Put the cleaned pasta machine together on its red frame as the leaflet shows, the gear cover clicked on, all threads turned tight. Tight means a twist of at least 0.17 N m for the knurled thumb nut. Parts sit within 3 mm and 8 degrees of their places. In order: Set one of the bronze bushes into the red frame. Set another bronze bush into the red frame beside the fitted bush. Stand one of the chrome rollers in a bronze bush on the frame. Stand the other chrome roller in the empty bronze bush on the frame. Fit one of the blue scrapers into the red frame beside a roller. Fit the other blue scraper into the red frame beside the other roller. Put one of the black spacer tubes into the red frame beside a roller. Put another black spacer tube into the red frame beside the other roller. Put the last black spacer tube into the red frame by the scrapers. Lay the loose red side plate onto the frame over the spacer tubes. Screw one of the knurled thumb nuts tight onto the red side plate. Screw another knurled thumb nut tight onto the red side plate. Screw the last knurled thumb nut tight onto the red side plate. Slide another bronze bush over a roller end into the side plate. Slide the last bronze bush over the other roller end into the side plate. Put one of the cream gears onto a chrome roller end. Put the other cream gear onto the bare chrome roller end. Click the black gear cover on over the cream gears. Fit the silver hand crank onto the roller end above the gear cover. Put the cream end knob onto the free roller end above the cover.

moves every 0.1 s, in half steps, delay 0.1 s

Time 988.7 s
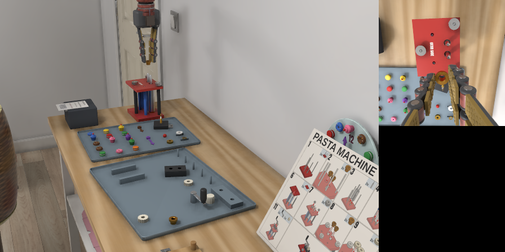C522 R459627743500600499590501544021e389527670

R492500549502498500500
R495516528502498500500
R498534510
R498542500
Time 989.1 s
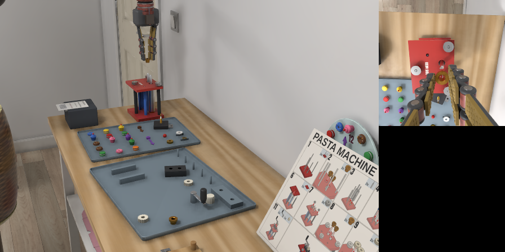C522 R458631751499600499589501545021e390534675

R499536496
R499520496
hold
hold
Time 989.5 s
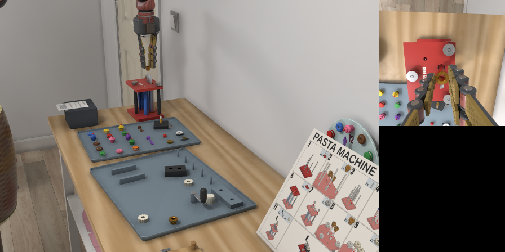C522 R458637751499600499589501545021e390536676

hold
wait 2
R500496494
R500496492
hold
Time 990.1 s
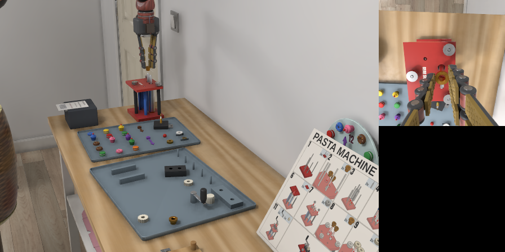C522 R458637750499600499589501545021e390536675

hold
hold
R497502497
R495506497
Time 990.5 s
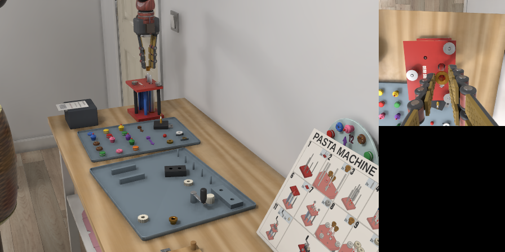C522 R458637750499600499589501545021e390536675

R497504495
R499498496
hold
hold
R499498498
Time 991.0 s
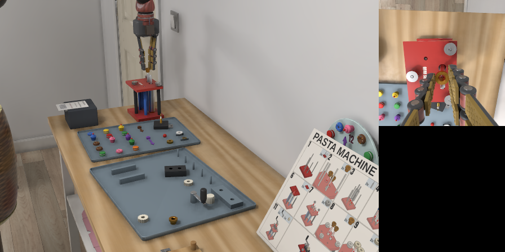C522 R458638750499600499589501545021e390536675

R499502498
R499506496
R499508496
R499508496
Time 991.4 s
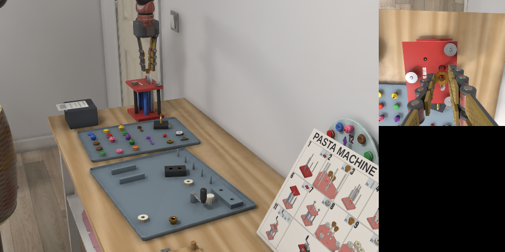C522 R458640750499600499589501545021e390537676

R497506495
R497506495
R499506498
R499508498
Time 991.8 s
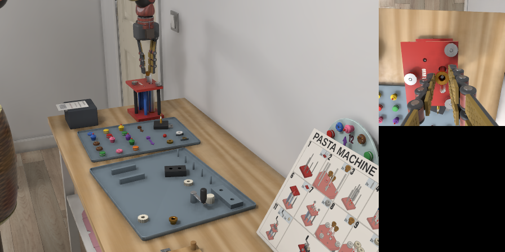C522 R458642750499600499589501545021e391538676

R499508498
R499506496
R499504496
R499506496
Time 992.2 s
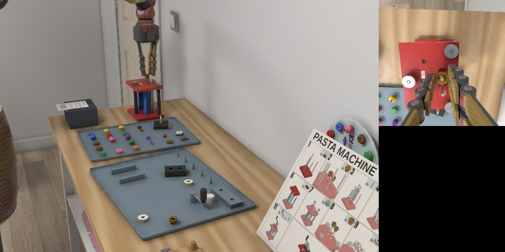C522 R458645750499600499589501545021e391539676

R499506498
R499508498
R499506498
R499508496
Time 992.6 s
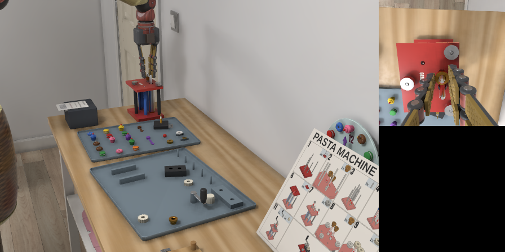C522 R458647750499600499589501545021e391541677

R499506496
R497508495
R499506496
R499508496
